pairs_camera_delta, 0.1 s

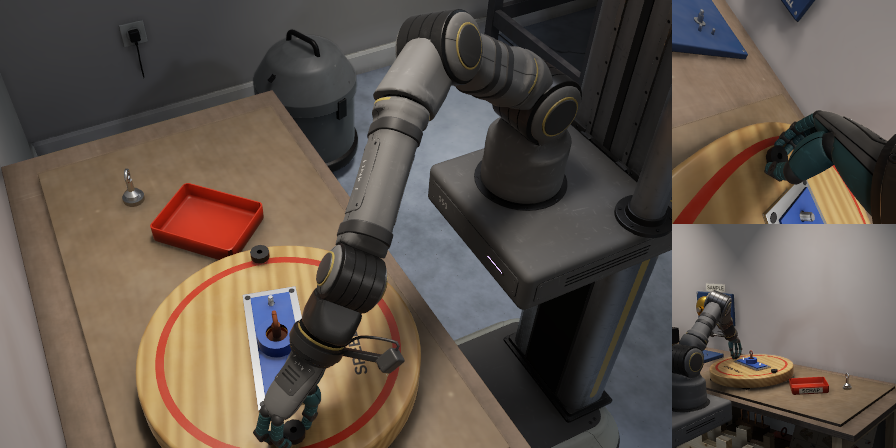R -51 249 903, 2 71 70, -77 47 -44, 21, tips 13 21 105, 18 54 105, 3 55 105. Base. Camera 1752, -2 -71 -70

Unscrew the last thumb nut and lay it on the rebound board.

position x=+0 y=+0 z=+0 grip=-14 thumb thumb_x=+0 thumb_y=+3 thumb_z=-1 index index_x=-1 index_y=-2 index_z=+0 middle middle_x=+0 middle_y=-1 middle_z=+0 | base forward=+0 left=+0 turn_left=+0.0
